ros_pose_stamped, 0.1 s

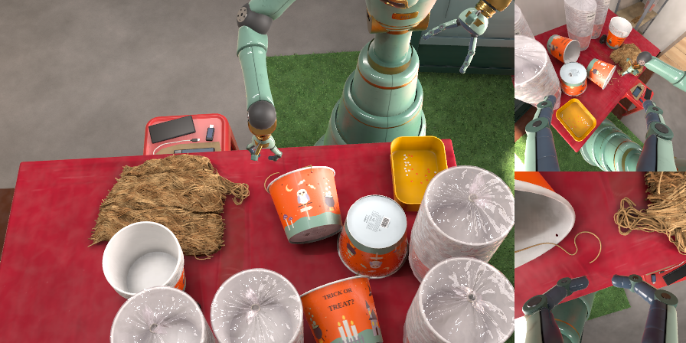R 309 -352 112, 7 -3 -100, -32 -95 1, 20, tips 0 -16 85, 0 15 85. L 307 30 482, 37 -64 -68, -75 -63 18, 83, tips 0 50 96, 0 -49 97. Camera 1106 -288 1450, -49 -5 -87, 2 100 -7
right_pose: {position: {x: 0.3095, y: -0.3522, z: 0.1122}, orientation: {x: 0.986, y: -0.162, z: 0.039, w: 0.009}}
right_gripper: {position: 0.0201}
right_thumb: {thumb_x: 0.0000, thumb_y: -0.0158, thumb_z: 0.0846}
right_index: {index_x: 0.0000, index_y: 0.0151, index_z: 0.0847}
left_pose: {position: {x: 0.3072, y: 0.0296, z: 0.4816}, orientation: {x: 0.845, y: -0.353, z: 0.320, w: 0.242}}
left_gripper: {position: 0.0832}
left_thumb: {thumb_x: 0.0000, thumb_y: 0.0497, thumb_z: 0.0964}
left_index: {index_x: 0.0000, index_y: -0.0494, index_z: 0.0967}

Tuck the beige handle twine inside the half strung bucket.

right_pose: {position: {x: 0.3088, y: -0.3527, z: 0.0907}, orientation: {x: 0.986, y: -0.162, z: 0.040, w: 0.010}}
right_gripper: {position: 0.0202}
right_index: {index_x: 0.0000, index_y: 0.0154, index_z: 0.0846}
left_pose: {position: {x: 0.3068, y: 0.0302, z: 0.4592}, orientation: {x: 0.845, y: -0.354, z: 0.320, w: 0.242}}
